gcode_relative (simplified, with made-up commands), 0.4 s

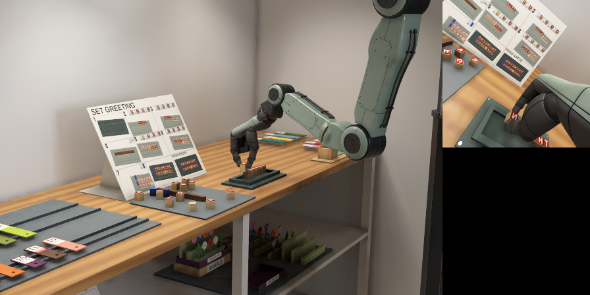R 452 -393 917, -1 0 -100, 79 -61 0, 5, tips 20 39 148, 21 74 150, 8 53 78, -13 50 70. Base. Camera 586 1801 1419, -3 -98 -20, -100 2 1

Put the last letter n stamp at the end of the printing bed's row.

G91 G1 X-0.6 Y-1.1 Z-21.6 A0.0 B0.0 C0.0 S0.0
